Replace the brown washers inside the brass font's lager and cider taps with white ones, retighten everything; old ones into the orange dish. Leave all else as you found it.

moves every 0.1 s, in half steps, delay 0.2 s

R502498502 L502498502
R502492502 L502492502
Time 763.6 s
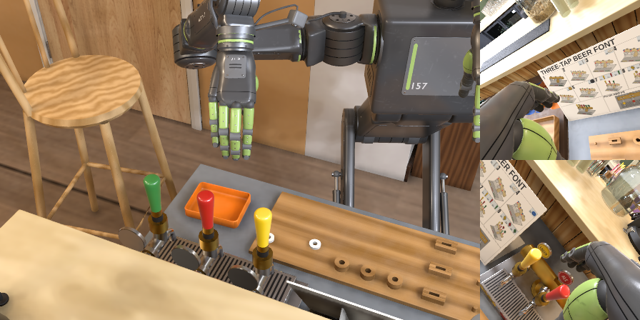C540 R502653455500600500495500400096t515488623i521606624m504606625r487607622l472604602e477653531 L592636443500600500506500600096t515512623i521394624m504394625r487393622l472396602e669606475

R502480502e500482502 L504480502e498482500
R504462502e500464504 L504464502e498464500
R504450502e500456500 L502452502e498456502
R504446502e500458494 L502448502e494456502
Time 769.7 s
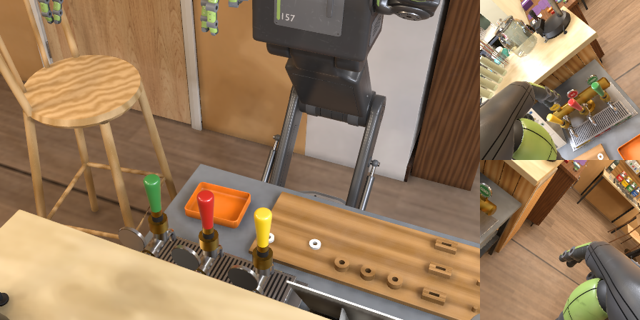C540 R414632537500600500459500409096t515488623i523606624m506606625r490540572l478538567e419632617 L494615493500600500542500591096t515512623i523394624m506394625r490460566l479461560e577585494

R508502490500504500500t500512501i500485501m500488500r500501496 L504504494500504500500t500488501i500515501m500512500
R517510475500510500500m500488500l500501498 L509514482500510500500m500512500
R531520447500520500500t500512500i501489500m500488500 L514530463500518500500t500488500i501511500m500512500
R542528424500530500500t500511500i501489500m500488500 L517544445500528502500t500489500i501511500m500512500
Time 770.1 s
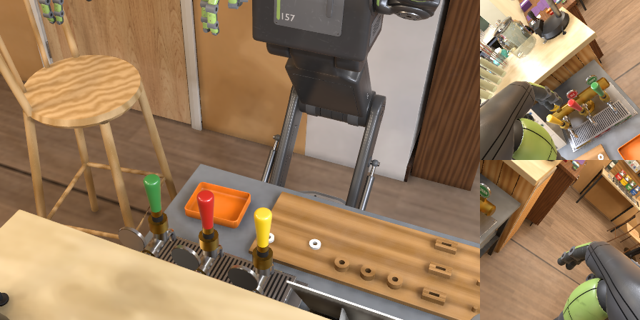C540 R415633535500600500456500410086t515496625i523595626m506598625r490540567l479539560e418632616 L494616492500600500544500590086t515504625i523405626m506402625r490460566l479461560e577585494

R550534412500534502500t500513500i500488500m500488500 L519554435502534502500t500487500i500512500m500512500
R553536411500534502500t500513500i500489500m500488500 L519558431502534500500t500487500i500511500m500512500
R551536410500534500500t500506500i500499500m500498500 L519556433500534500500t500494500i500501500m500503500r500500499
R548536412500536500500t499500500i500498500m500498500e511484400 L517554437498536500500t499500500i500502500m500502500r500500499
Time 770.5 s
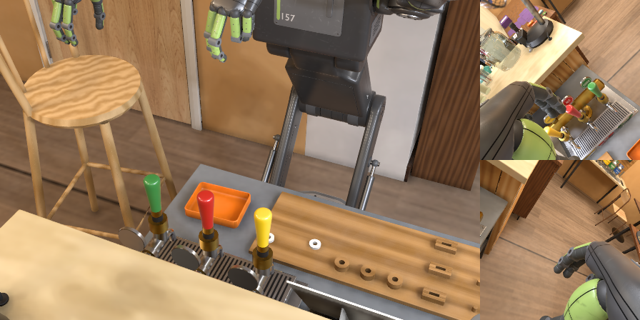C540 R424640519500600500438500422056t515510624i524580626m506583625r490540566l479539560e416633601 L497626479500600500562500578056t515490624i524420626m506417625r490460566l479461560e586594485

R550536412500536500500t500499500e519470405 L517556437500536502500t500501500m500501500
R550534412498536500500t501511499i499492499m500492499r500500498l500500499e529460405 L519556435500536502500t501489499i499508499m500507499r500500499l500500499e535556478
R553536411498536500500t500502500i500499500m500497500r499500500l501500500e537454406 L521556433500536502500t500498500i500501500m500502500r500500501l501500500
R551536410500536502500t500508499i500497499m500496499r500500499e549452402 L519556433500534500500t500492499i500503499m500504499r499500500
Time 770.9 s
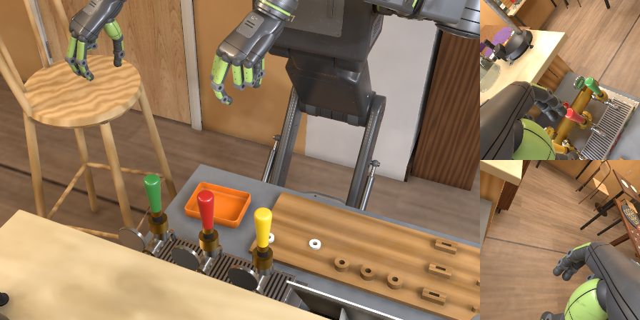C540 R435649499500600501419501441049t515514624i524577626m506579625r490540566l479539560e419630579 L501640464500600501581499558049t515486624i524423626m506421625r490460566l479461560e594608478

R550536412500534500500t500498500i500503500m500501500r500500501e559460401 L519556435500534500500t500502500i500497500m500499500r500500501
R550536412498534500500t500498500i500502500e569476399 L519556435500536502500t500502500i500498500
R550536412498536500500e581484400 L517554435498536502500
R548536412500536500500e593496401 L517556435498536500500
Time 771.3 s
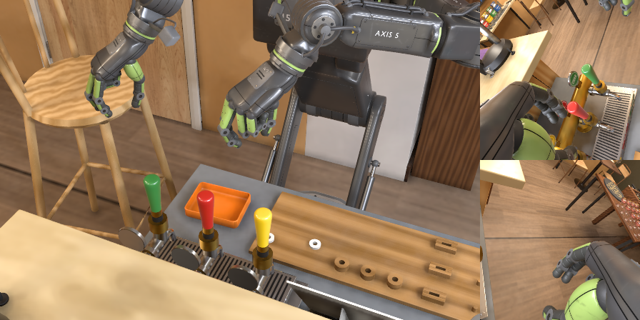C540 R446657479500600501406501465040t515520624i523575625m506575625r490540566l479539560e430620557 L505652449500600501594499535040t515480624i523425625m506425625r490460566l479461560e599620474

R546532416498532502500e599510407 L515552439498534500500
R542532426498528502500 L513546447498530502500
R531524445498522500500 L510534460498522500500
R520514467498516500500 L505518478498514500500
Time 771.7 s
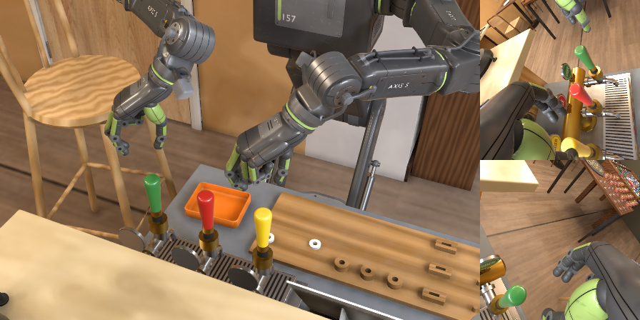C540 R457666459500600501401500490044t515517624i523576625m506576625r490540566l479539560e450618536 L509665435500600501600500510044t515483624i523424625m506424625r490460566l479461560e596630473

R509504488 L502506494
R502500500 L500500502500502500500
hold
hold
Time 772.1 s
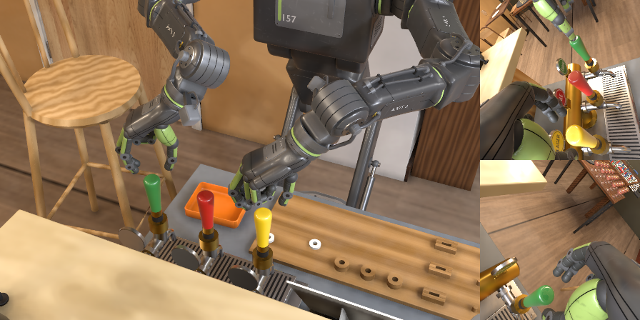C540 R461669453500600500400500500044t515517624i523576625m506576625r490540566l479539560e463622527 L510669430500600500600500501044t515483624i523424625m506424625r490460566l479461560e592634473

hold
hold
R500498506 L500496504
R500496508 L500494506
hold
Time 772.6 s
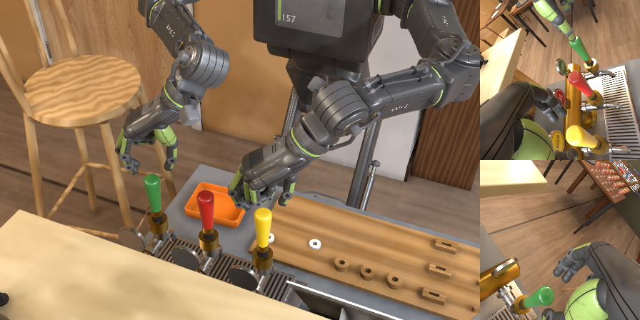C540 R461669452500600500400500499044t515517624i523576625m506576625r490540566l479539560e463622527 L510669430500600501600500500044t515483624i523424625m506424625r490460566l479461560e592634473

L502496504
hold
hold
R498510502 L498510502
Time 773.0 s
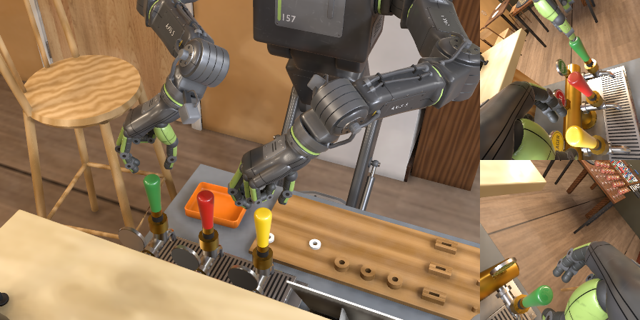C540 R460668453500600500400500499044t515517624i523576625m506576625r490540566l479539560e462622527 L510669430500600501600500500044t515483624i523424625m506424625r490460566l479461560e592634473

R496524500 L496524502
R496538502 L496538502
R498544504 L498544502
R498538504 L500540504
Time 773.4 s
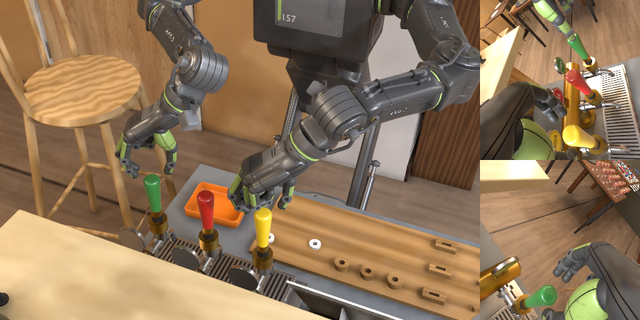C540 R460672452500600500400500499044t515517624i523576625m506576625r490540566l479539560e462624527 L510673430500600501600500500044t515483624i523424625m506424625r490460566l479461560e592635473

R500526502t500506500i500495500m500495500 L500528504t500494500i500505500m500505500
R500512504t500512500i500489500m500489500 L500512504t500488500i500511500m500511500
R500502504i500489500m500489500 Li500511500m500511500
Rt500510500i500490500m500490500 Lt500490500i500510500m500510500
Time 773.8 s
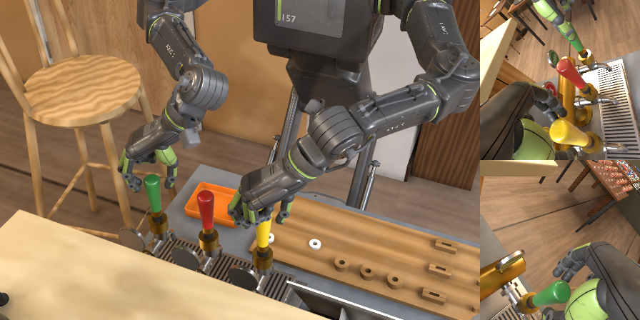C540 R460680452500600500400500499038t515520624i523573625m506573625r490540566l479539560e462628527 L509681430500600501600500500038t515480624i523427625m506426625r490460566l479461560e592640473

Rt500506498i500499499m500498498r500500499l500500499 Lt500494498i500503499m500502499r500500499l500500499
Rt502518494i499495497m500494496r500500497l500500498 Lt502482494i499507497m500506497r500500497l500500498
Rt503528489i498490496m500488494l500500497 Lt503471488i498512495m500511494l500500497
Ri498488496r500500497 Li498513496r500500497
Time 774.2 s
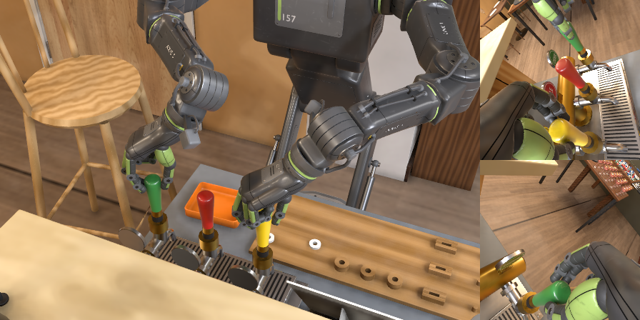C540 R460680452500600500400500499024t515527624i524566625m506567625r490540566l479539559e461629527 L509681430500600501600500500024t515473624i524434625m506434625r490460566l479461559e592640473

R500496504500494500500t502526490i498486496m499484494r500500497l501500497 L502496504498494500500t503473489i498516495m499514494r500500497l501499497
R500496504500464500500t501518494i499489497m499487496r500500497 L502496504498464500500t503473490r500500497e522488497
R500496504500434500500t501517495i499491498m500488496r500500497l501501498 L500496504500434500500r500500497l501499498
R500496506500422500500m500489496r500500497l500500498e432490547 L500496504500420500500i497516495r500500497l500500498
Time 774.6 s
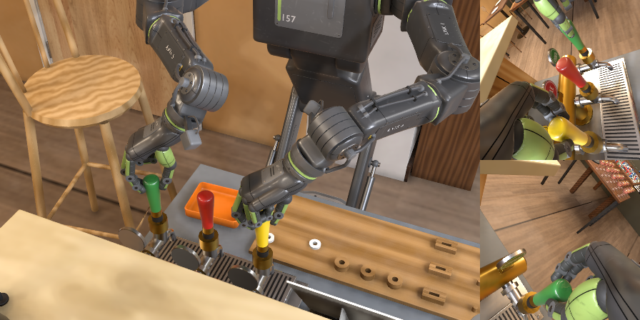C540 R460681452500600500400500494022t516530623i523565624m506567625r490540562l479539556e461629527 L510681429500600500600500506021t515470623i525433625m506434625r490460562l479461555e593640473

R500496504500420498500t500518494l500500498 L500496504500418500500
R498496502500418498500t497523492i498488497m500489496r500501498l500500498e441496549 L500496502500416500500t509473490i497513496r500499498l500500498
R500496502498414500500t494526490i498487496m500489495l500501498 L500496498500414500500t513472489m500515494l500499498
R500496502498412500500t492527489i498486495r500501499 L502496498500412500500
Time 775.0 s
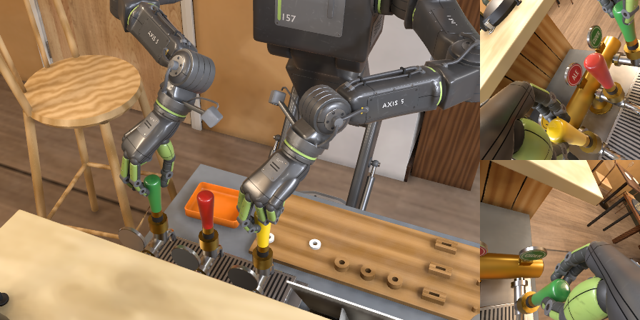C540 R460680453500600501420500440021t522529624i524566625m505564624r490540558l479540553e447627536 L509681430500600500580500560020t508470623i525437625m506434625r491460559l479460553e600635473

R500496502500412500500t491526489r499501499l500501499e460514542 L500496500500410500500t512472489r499499499l500499499
R500496502500412498500m501488495l500501499e470508535 L500496502500410500500i497515495m499513495l500499499
R500496502500414498500t497526490i499487496m501486494r499501499 L500496502500412500500
R500496502498418500500 L500496502500416498500t504472489m500511495r500499499
